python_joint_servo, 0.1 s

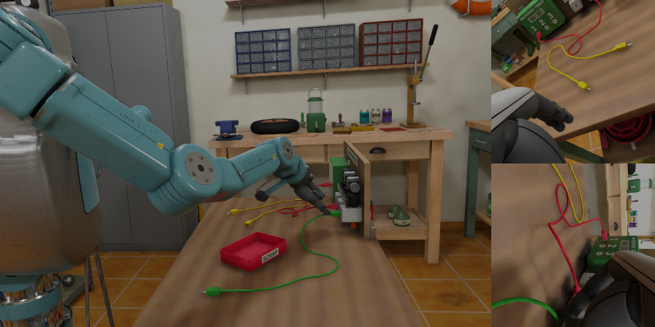R joints 53 -1 -48 60 13 -44 -31, 667 0 57, 57 -27 -77, 42 91 -1, 0, tips 15 41 123, 17 51 125, 6 44 68. L joints -9 36 1 144 24 -89 28, 341 285 87, -11 0 -99, -99 0 11, 96, tips 15 12 123, 21 -106 124, 4 -106 125. Torso joints 275. Base. Camera 217 -825 371, 29 94 -20, 95 -30 -6
right.servo_j([0.932, -0.011, -0.835, 1.048, 0.232, -0.774, -0.549])
right.gripper.move(0.000)
right.move_thumb(0.015, 0.041, 0.123)
right.move_index(0.017, 0.051, 0.125)
right.move_middle(0.006, 0.044, 0.068)
left.servo_j([-0.162, 0.628, 0.024, 2.509, 0.417, -1.557, 0.482])
left.gripper.move(0.096)
left.move_thumb(0.015, 0.012, 0.123)
left.move_index(0.021, -0.106, 0.124)
left.move_middle(0.004, -0.106, 0.125)
torso.move(0.275)
base.move(0.000, 0.000, 0.000)

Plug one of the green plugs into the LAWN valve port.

right.servo_j([0.931, -0.011, -0.835, 1.045, 0.233, -0.773, -0.549])
right.gripper.move(0.006)
right.move_thumb(0.015, 0.030, 0.124)
right.move_index(0.015, 0.064, 0.126)
right.move_middle(0.006, 0.044, 0.073)
